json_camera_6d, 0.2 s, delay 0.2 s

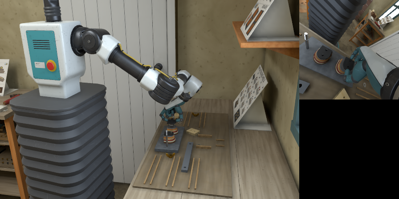R 113 115 1499, 4 95 32, -97 -4 24, 25, tips 16 20 106, 16 74 108, 7 45 62, -10 42 56, -22 42 51. Base. Camera 1486, -4 -95 -32
{"arm": {"position": [0.113, 0.115, 1.499], "rotation": [-0.235, 0.320, -0.918, -0.971, -0.039, 0.235], "gripper": 0.025, "thumb": [0.016, 0.020, 0.106], "index": [0.016, 0.074, 0.108], "middle": [0.007, 0.045, 0.062], "ring": [-0.010, 0.042, 0.056], "little": [-0.022, 0.042, 0.051]}, "base": [0.000, 0.000, 0.000]}

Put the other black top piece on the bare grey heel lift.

{"arm": {"position": [0.113, 0.122, 1.501], "rotation": [-0.235, 0.321, -0.917, -0.971, -0.039, 0.235], "gripper": 0.010, "thumb": [0.016, 0.023, 0.105], "index": [0.016, 0.070, 0.107], "middle": [0.007, 0.045, 0.062], "ring": [-0.011, 0.042, 0.057], "little": [-0.022, 0.042, 0.050]}, "base": [0.000, 0.000, 0.000]}
